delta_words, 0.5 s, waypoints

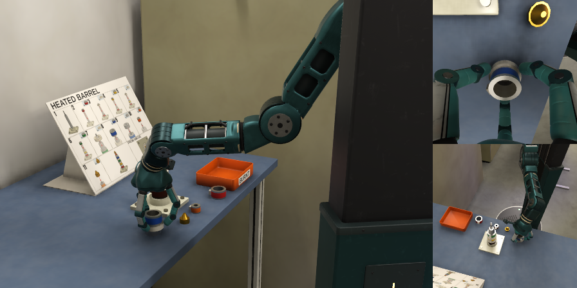R -156 618 1236, 0 100 0, 57 0 -82, 49, tips 0 -33 152, 29 17 152, -28 16 152. Base. Camera 652, 0 32 95, 100 0 0

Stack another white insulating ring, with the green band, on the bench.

R right 33 up 74 away 48 tipaway 3 cw 19 tipleft 10 open 20t500490500i508505500m491505500 B500500500
